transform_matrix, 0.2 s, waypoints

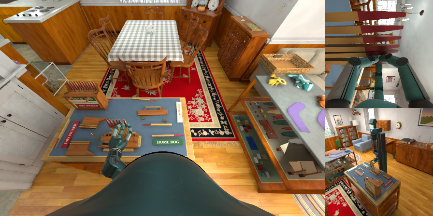R 417 232 1070, 100 -9 -3, -2 -52 85, 8, tips 0 -9 150, 8 5 150, -16 9 153. Base. Camera 103 1 1679, 59 1 -81, 1 -100 0
matrix: 0.094 -0.022 0.995 0.417 0.847 -0.524 -0.091 0.232 0.524 0.851 -0.031 1.070; gripper: 0.008; thumb: 0.000 -0.009 0.150; index: 0.008 0.005 0.150; middle: -0.016 0.009 0.153
base: 0.000 0.000 0.000

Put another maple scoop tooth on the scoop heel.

matrix: 0.094 -0.020 0.995 0.417 0.841 -0.533 -0.090 0.230 0.532 0.846 -0.033 1.070; gripper: 0.000; thumb: 0.000 -0.008 0.149; index: 0.006 0.004 0.148; middle: -0.007 0.004 0.148
